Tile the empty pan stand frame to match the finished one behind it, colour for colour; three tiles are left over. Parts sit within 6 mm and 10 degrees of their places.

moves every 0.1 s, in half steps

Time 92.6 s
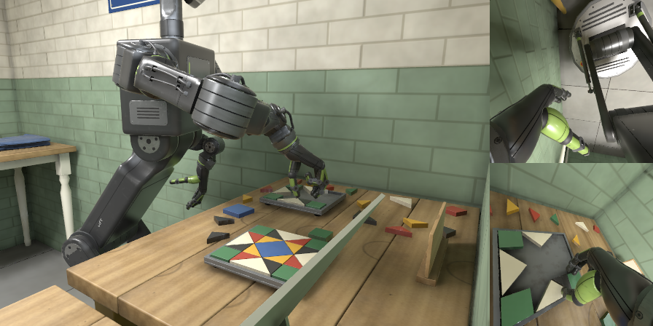C512 R541568470500600500598500518033t515523624i524570626m506570625r490540566l479539560e491507393 L442596557411546502454414479096t515512623i521394624m504394625r487393622l472396602e405533577

R549496461500476500500
R571498442500466500500t500501500
R582498433500460502500
R584498433500458502500
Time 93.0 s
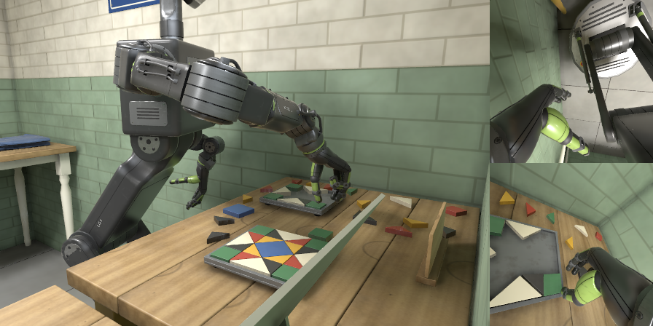C512 R555567458499600500591501541033t515523624i524571626m506570625r490540566l479539560e488501388 L442595557411546502454414479096t515512623i521394624m504394625r487393622l472396602e405533577

R578496436500460498500
R573496441502464498500
R570500446500466498500
R572502445500464498500
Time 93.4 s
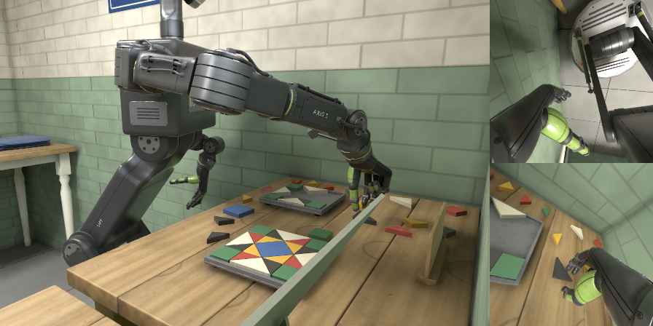C512 R570567446500600500578500562032t515523624i524571626m506570625r490540566l479539560e492499391 L442596557411546502454414479096t515512623i521394624m504394625r487393622l472396602e405533577

R568508444500464500500
R559508452500470500500
R547506463500476498500
R527504476500484498500
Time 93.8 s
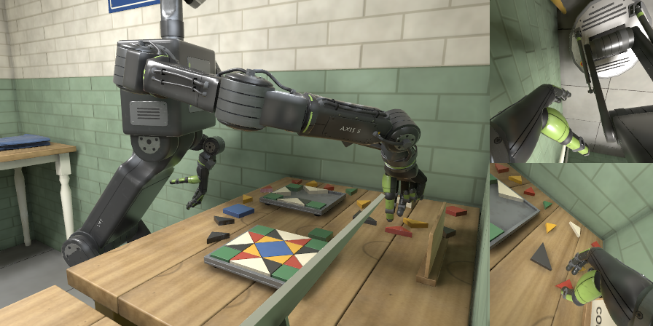C512 R585569434499600501559500580032t515523624i524571626m506570625r490540566l479539560e500506402 L442596557411546502454414479096t515512623i521394624m504394625r487393622l472396602e405533577

R512502487500492498500
hold
hold
hold
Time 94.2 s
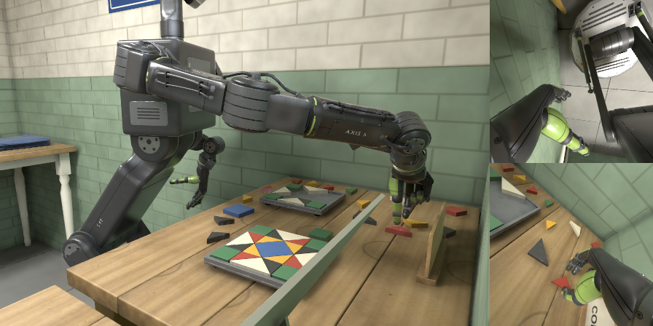C512 R586570433500600501556499583032t515523624i524571626m506570625r490540566l479539560e502507404 L442596557411546502454414479096t515512623i521394624m504394625r487393622l472396602e405533577

hold
hold
R502510500
R502522498
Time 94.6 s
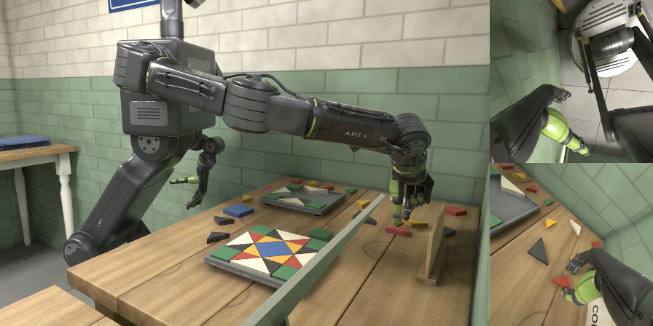C512 R586571432500600500557500583032t515523624i524571626m506570625r490540566l479539560e502507405 L442596557411546502454414479096t515512623i521394624m504394625r487393622l472396602e405533577

R500526500
R500522500
R500516502
R500508502t500505500i500494500m500495500
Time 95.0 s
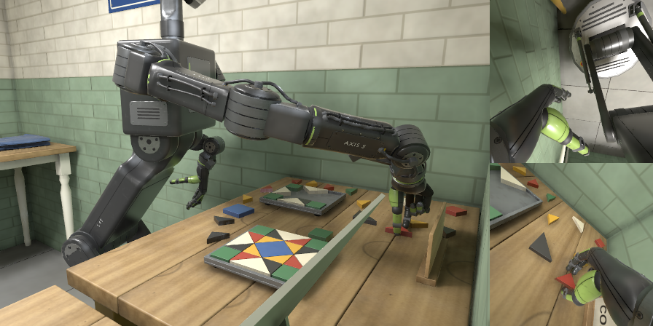C512 R586576432500600500557500582032t515523624i524571626m506570625r490540566l479539560e503510407 L442596557411546502454414479096t515512623i521394624m504394625r487393622l472396602e405533577

R500502500
Rt500505500i500494500m500495500
Rt500504500i500494500m500494500
Rt500504500i500494500m500495500
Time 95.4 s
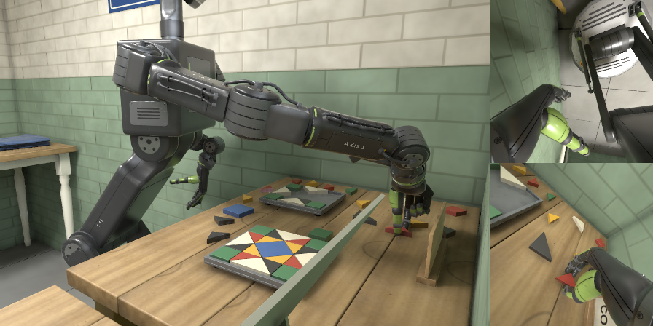C512 R587576432500600500557500582020t515529625i524563626m506564626r490540566l479539560e503511407 L442596557411546502454414479096t515512623i521394624m504394625r487393622l472396602e405533577

Rt500499500i500494500m500494500
Rt500503499i499498499m500499499
Rt501509497i499498498m500498498r500500498l500501498
Rt501515496i499497498m500497497r500500497l501500497
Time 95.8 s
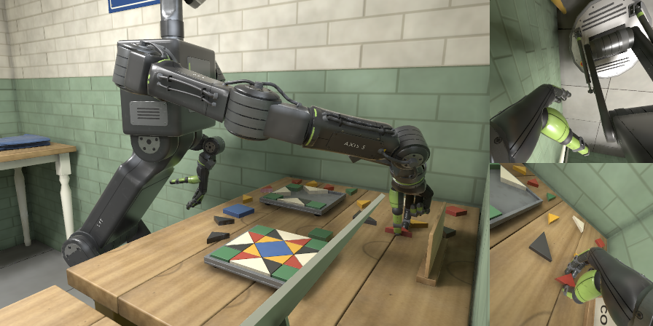C512 R587576432500600500557500582018t515529624i524562625m506563625r490540565l478539559e503511407 L442596557411546502454414479096t515512623i521394624m504394625r487393622l472396602e405533577

Rt501513497l501501497
Rt501511497i499494498m500495498r500500497l501501497
R498490502m500494498r500500497
R498482502t501509497l500500498
